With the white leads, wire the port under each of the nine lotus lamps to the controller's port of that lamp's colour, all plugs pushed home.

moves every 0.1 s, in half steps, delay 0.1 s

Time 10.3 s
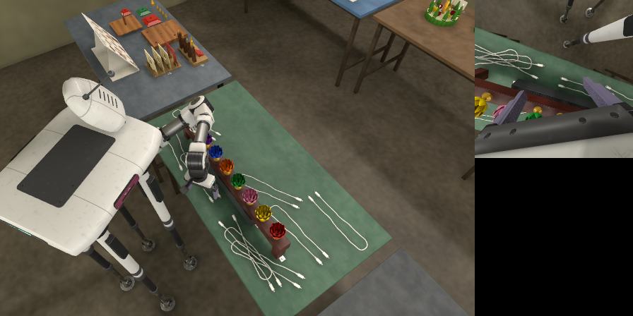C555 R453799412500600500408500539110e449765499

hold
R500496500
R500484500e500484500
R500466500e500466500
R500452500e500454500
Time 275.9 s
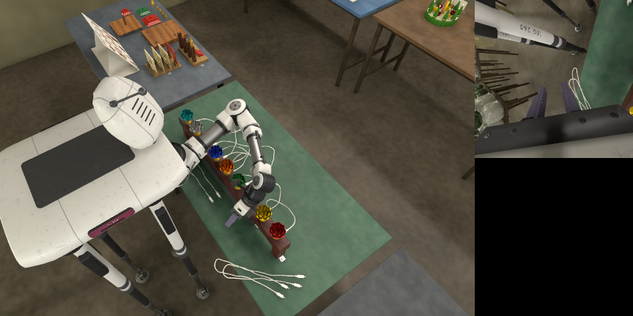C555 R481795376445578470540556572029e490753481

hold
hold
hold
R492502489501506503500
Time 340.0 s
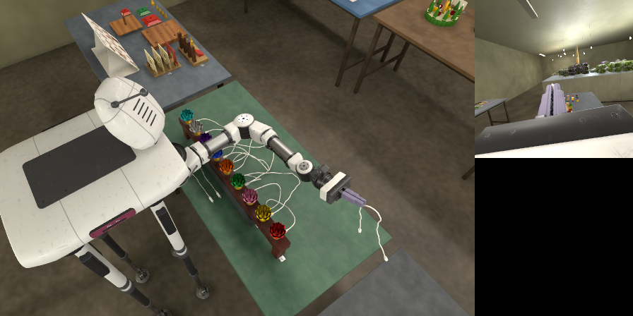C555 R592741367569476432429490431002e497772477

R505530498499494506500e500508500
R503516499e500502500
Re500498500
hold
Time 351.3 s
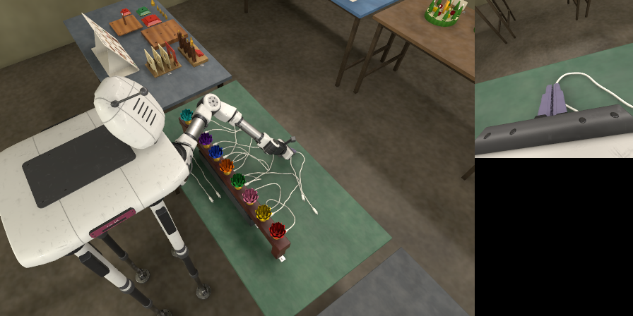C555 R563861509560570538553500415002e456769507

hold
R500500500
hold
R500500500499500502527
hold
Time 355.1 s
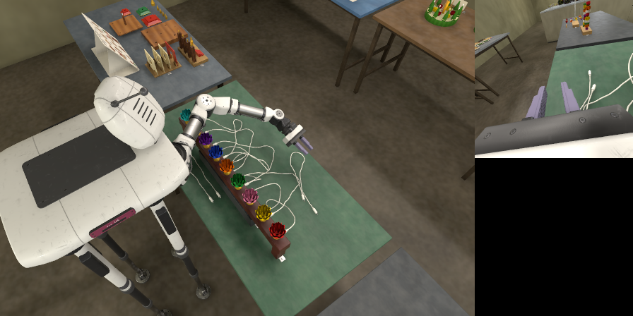C555 R574824480565538434429500430029e452772508

R494516462512536507500e555484476
R494520462514534508500e556488474
R492526461516532509500e551492474
R489526462518532508500e552486472
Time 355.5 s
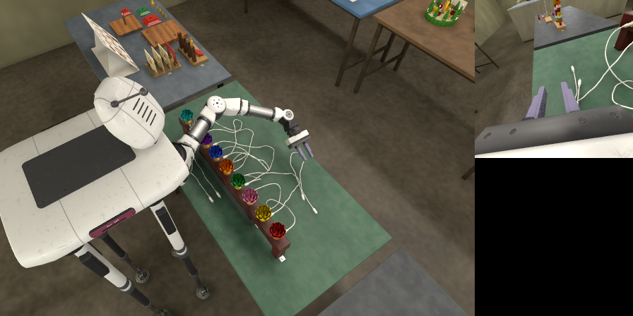C555 R573829470541547422411500453029e467770502

R488528461521532507500
R488534461521530507500
R486540460522528506500
R484548459525524505500
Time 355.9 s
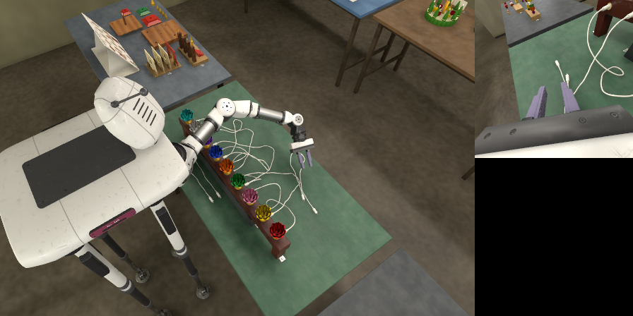C555 R571834463522559422404500473029e475767497

R484552459520520505500
R485554462514514503500
R489548471
R493538480e507508495
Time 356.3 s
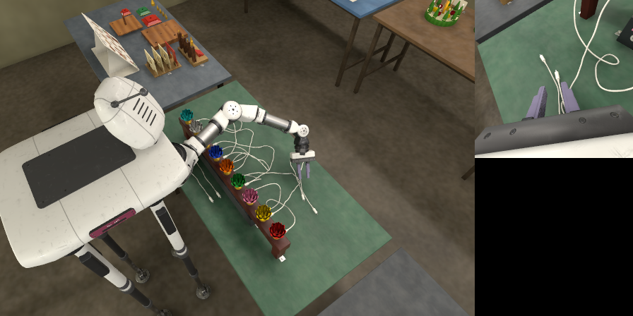C555 R567845455509570430401500488029e481767493

R496526491e506508497
R498516495
R499510497
hold
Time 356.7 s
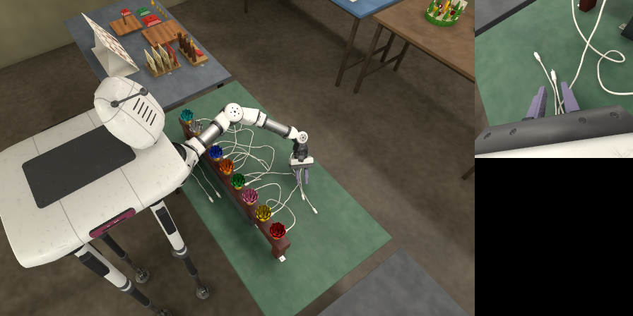C555 R566851452508571430401500488029e481769492

hold
hold
R501504494501500498488
R502510485
R502518471500498500500
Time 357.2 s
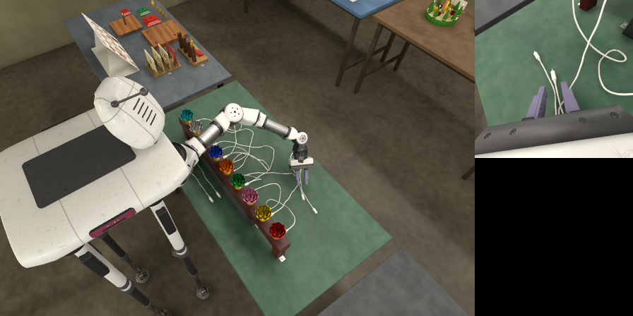C555 R566852451509571430401500488029e482769492

R503526463500496500500
R503530463500496500500
R503528470500496500500
R503526479
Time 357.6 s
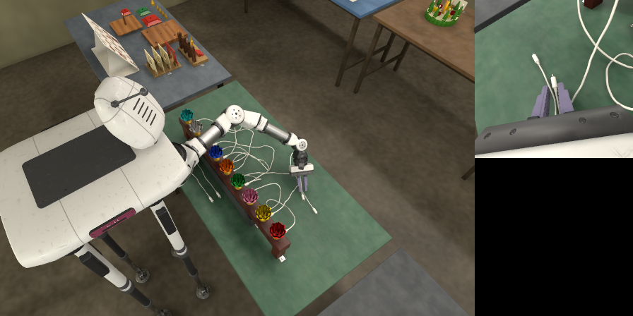C555 R567858443510571430401500486017e483772491

R502522485
R501518489
R501512494
R501510498
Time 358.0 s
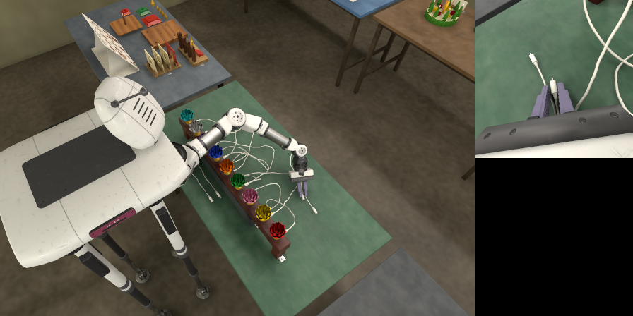C555 R568862440511571430401500485017e484775490

hold
R502510497500500500483
hold
hold
hold
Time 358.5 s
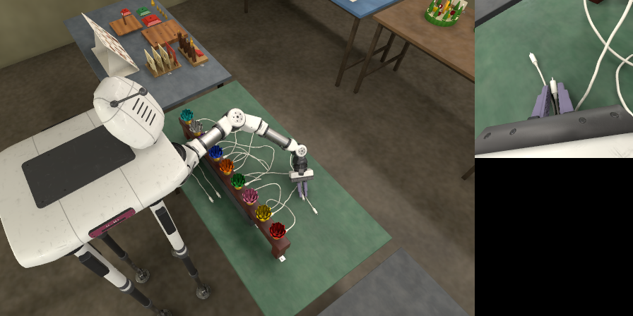C555 R568862440511571430401501485016e484775490

hold
R497510496
hold
hold
R496500495
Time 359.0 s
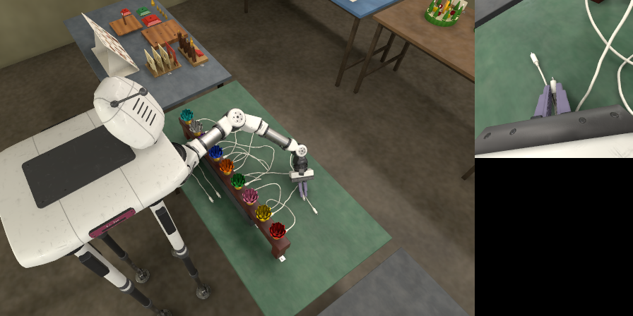C555 R568862440512571430401501484010e484775490

R496488495
R495472497
R496452500e493460505
R490434501499504502500e490452506
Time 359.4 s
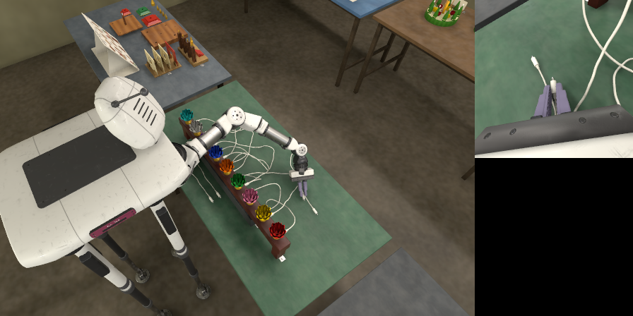C555 R567858440511571430401501485010e484773491

R481422501499510502500e487448507
R467416502500522500500e485446506
R456420501500532500500e491450500
R453434501499536502500e495464497
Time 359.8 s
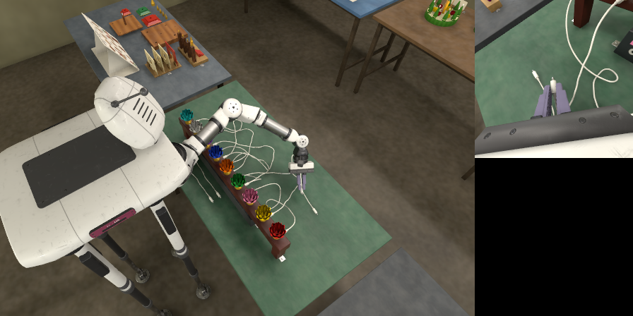C555 R562841440503571430400500496010e481761492

R452452500499538502500
R451468502500538500500
R449478501502538501500
R449486501501538503500
